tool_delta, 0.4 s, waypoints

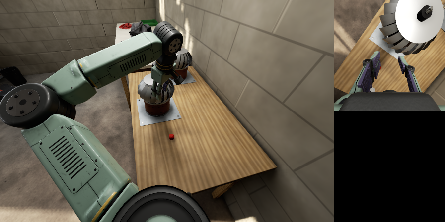R -27 356 478, -12 96 25, 63 -12 77, 47. Base. Head -6 45. Camera 1350, 0 71 70, 100 0 0

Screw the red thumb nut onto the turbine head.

R463482527510498445500 B500500500
